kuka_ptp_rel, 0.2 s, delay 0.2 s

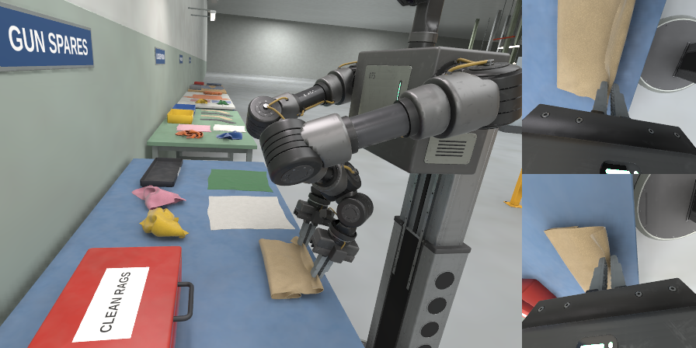R joints 73 -14 -135 125 -75 -52 145, 275 -46 847, 28 13 -95, -96 3 -28, 8. L joints 74 -2 -138 131 -68 -60 130, 281 108 845, 28 -15 -95, -96 4 -28, 8. Torso joints 845. Base. Camera 587 791 1351, -18 -93 -32, -98 17 7

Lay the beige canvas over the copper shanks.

R: PTP_REL {A1 -0.61, A2 0.20, A3 -0.51, A4 -0.55, A5 0.47, A6 -1.15, A7 -0.54}
R: GRIP(6.6)
L: PTP_REL {A1 -1.16, A2 1.07, A3 1.18, A4 -0.64, A5 -0.35, A6 -0.31, A7 -1.68}
L: GRIP(6.0)
